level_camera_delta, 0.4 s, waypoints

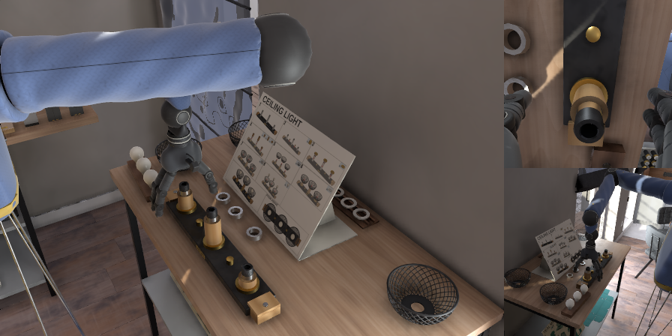R -198 813 1082, 0 100 1, -86 0 -52, 149, tips 0 -85 178, 15 86 179, -15 86 179. Base. Camera 877, -1 55 83, 100 2 0

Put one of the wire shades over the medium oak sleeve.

R499494503500499499503t500493498i500504499m500504500 B500500500
